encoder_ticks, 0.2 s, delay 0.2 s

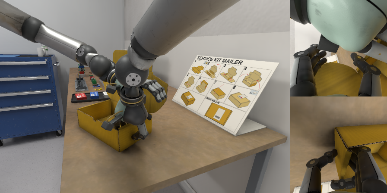R joints 70 55 -100 118 -47 -26 45, 461 -168 37, 26 26 -93, -13 96 24, 4, tips 0 -10 141, 23 12 145, 0 11 145, -23 10 145. L joints 66 20 -100 92 -10 -6 67, 523 -202 128, 21 -86 -46, -11 45 -89, 65, tips 0 42 145, 23 -40 147, 0 -41 147, -23 -40 147. Torso joints 786. Base. Camera 148 -485 310, 73 62 -31, 65 -76 3
2842,2672,907,3387,1508,1749,2555,4,0,-10,141,23,12,145,0,11,145,-23,10,145,2799,2273,916,3093,1932,1985,2805,65,0,42,145,23,-40,147,0,-41,147,-23,-40,147,786,0,0,2048

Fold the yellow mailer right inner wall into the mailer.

2830,2665,903,3371,1521,1749,2544,0,0,8,131,23,0,140,0,-2,140,-23,-2,140,2799,2272,916,3090,1931,1988,2806,64,0,42,145,23,-41,147,0,-41,147,-23,-40,147,785,0,0,2048
